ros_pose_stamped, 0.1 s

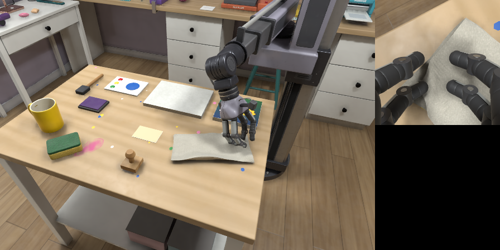R 84 719 784, -45 22 -87, 45 89 -1, 26, tips 18 -21 147, 18 21 146, -18 18 146, -18 -19 146. Camera 72 1314 1340, 24 -71 -66, -94 -33 1
pose: {position: {x: 0.0843, y: 0.7192, z: 0.7841}, orientation: {x: -0.225, y: -0.939, z: -0.058, w: 0.252}}
gripper: {position: 0.0256}
thumb: {thumb_x: 0.0184, thumb_y: -0.0210, thumb_z: 0.1466}
index: {index_x: 0.0184, index_y: 0.0206, index_z: 0.1465}
middle: {middle_x: -0.0184, middle_y: 0.0177, middle_z: 0.1460}
ring: {ring_x: -0.0184, ring_y: -0.0192, ring_z: 0.1459}

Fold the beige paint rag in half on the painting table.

pose: {position: {x: 0.0862, y: 0.7242, z: 0.7820}, orientation: {x: -0.225, y: -0.940, z: -0.060, w: 0.251}}
gripper: {position: 0.0078}
thumb: {thumb_x: 0.0184, thumb_y: -0.0139, thumb_z: 0.1451}
index: {index_x: 0.0184, index_y: 0.0120, index_z: 0.1444}
middle: {middle_x: -0.0184, middle_y: 0.0116, middle_z: 0.1439}
ring: {ring_x: -0.0184, ring_y: -0.0137, ring_z: 0.1443}
